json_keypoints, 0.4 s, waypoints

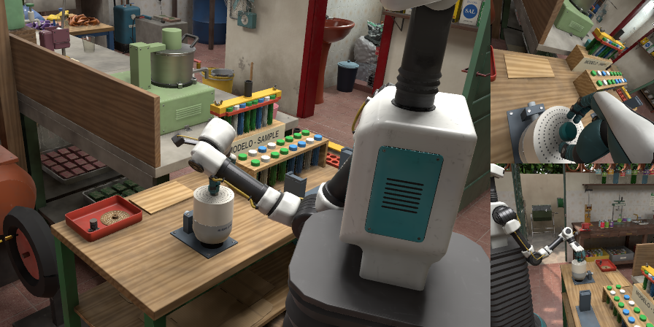R 446 -374 193, 0 -1 -100, 22 -97 1, 40, tips 15 19 125, 23 74 125, 6 74 125, -10 40 66, -21 39 60. Base. Camera 42 842 881, 23 -87 -43, -96 -28 6
{"arm": {"points": [445.6, -373.4, 312.5, 438.8, -345.2, 192.3, 452.2, -403.6, 192.8], "thumb": [15.0, 19.3, 124.6], "index": [23.5, 74.2, 124.9], "middle": [6.2, 74.2, 125.0], "ring": [-9.8, 40.5, 66.2], "little": [-21.4, 38.7, 59.9]}, "base": [0.0, 0.0, 0.000]}

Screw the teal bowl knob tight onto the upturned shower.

{"arm": {"points": [443.7, -371.8, 312.3, 422.8, -352.6, 191.9, 466.3, -393.5, 192.7], "thumb": [15.7, 19.9, 124.0], "ring": [-9.8, 40.5, 66.3], "little": [-21.2, 38.6, 59.9]}, "base": [0.1, 0.1, 0.000]}
